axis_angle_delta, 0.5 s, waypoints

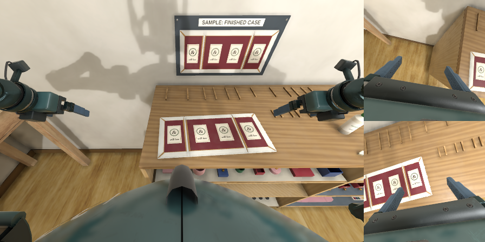R 421 -369 179, 51 1 -86, 0 -100 -1, 110. L 422 375 175, 51 1 -86, 1 -100 -1, 110. Base. Head 0 48. Camera 108 0 485, 67 0 -74, 0 -100 0

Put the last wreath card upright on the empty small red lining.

done
